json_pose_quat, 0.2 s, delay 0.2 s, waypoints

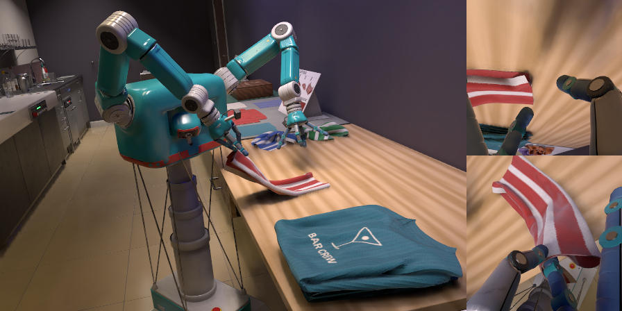R 427 -68 990, 26 49 -83, -40 -72 -56, 0, tips 0 -3 124, 83 0 119, 0 7 128, -76 0 122. L 421 290 906, 37 -20 -90, -36 87 -34, 39, tips 0 26 123, 96 0 108, 0 -26 123, -96 0 108. Base. Camera 1358 -986 1357, -69 66 -29, 71 70 -11
{"right": {"position": [0.427, -0.068, 0.990], "rotation": [0.285, -0.926, 0.239, -0.069], "gripper": 0.000, "thumb": [0.000, -0.003, 0.124], "index": [0.083, 0.000, 0.119], "middle": [0.000, 0.007, 0.128], "ring": [-0.076, 0.000, 0.122]}, "left": {"position": [0.421, 0.290, 0.906], "rotation": [0.164, -0.216, 0.952, -0.144], "gripper": 0.039, "thumb": [0.000, 0.026, 0.123], "index": [0.096, 0.000, 0.108], "middle": [0.000, -0.026, 0.123], "ring": [-0.096, 0.000, 0.108]}, "base": [0.000, 0.000, 0.000]}

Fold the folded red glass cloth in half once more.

{"right": {"position": [0.431, -0.063, 1.015], "rotation": [0.240, -0.939, 0.240, -0.055], "thumb": [0.000, 0.029, 0.095], "index": [0.085, 0.000, 0.117], "middle": [0.000, -0.044, 0.079]}, "left": {"position": [0.421, 0.289, 0.906], "rotation": [0.160, -0.218, 0.952, -0.143], "ring": [-0.097, 0.000, 0.108]}}
